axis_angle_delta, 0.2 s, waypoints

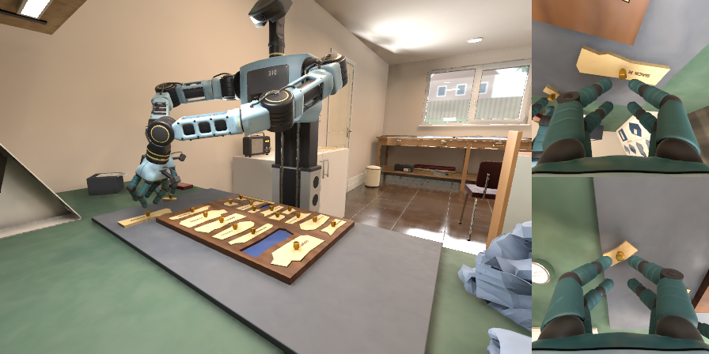R 423 -233 58, 0 -1 -100, 1 100 -1, 20, tips 18 -18 131, 19 18 131, -19 18 131, -19 -18 131. L 544 -121 75, 9 -43 -90, 97 23 -1, 20, tips 19 18 131, 19 -19 131, -19 -18 131, -19 18 131. Base. Camera 866 580 281, -77 -60 -20, -62 79 0

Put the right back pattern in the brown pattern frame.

right position: 0.0 0.0 0.0; gripper: 2.0; thumb: 0.0 -0.1 0.0; index: 0.0 0.0 0.0; middle: 0.0 0.0 0.0; ring: 0.0 0.0 0.0
left position: 0.7 -1.0 -1.0; rotation: -0.25 -0.13 0.96 6.5; gripper: 2.0; thumb: 0.0 0.0 0.0; index: 0.0 0.0 0.0; middle: 0.0 0.0 0.0; ring: 0.0 0.0 0.0
base: 0.0 0.0 0.0
